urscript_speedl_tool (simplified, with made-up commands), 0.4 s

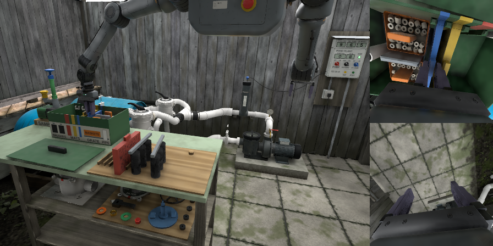R 694 293 1318, 0 100 0, -90 0 43, 94. L -529 394 1222, 1 100 0, -97 1 25, 19. Base. Camera 1373, 1 35 94, 100 -2 0

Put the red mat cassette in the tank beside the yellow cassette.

right: speedl(in_tool([0.000, 0.000, 0.000, 0.00, 0.00, 0.00]), a=5)
right: rq_move(0)
left: speedl(in_tool([0.020, -0.029, -0.089, 0.00, 0.00, 0.00]), a=5)
left: rq_move(203)
set_base([0.000, 0.000, 0.000])
